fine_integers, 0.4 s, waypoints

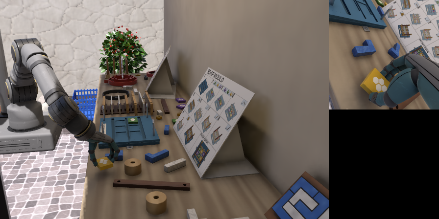R 375 -386 46, 0 -1 -100, 92 39 0, 37, tips 13 15 104, 17 64 105, 3 64 105. Base. Camera 417 -1231 490, 17 93 -32, 98 -18 0
37529,-38580,4647,17287,26220,-88,3661,1299,1469,10431,1728,6368,10508,327,6412,10480,0,0,0

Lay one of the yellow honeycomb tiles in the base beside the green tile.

37504,-38611,6146,17294,26230,-65,2210,1392,3199,10138,1727,5156,10308,328,5748,10380,5,0,0
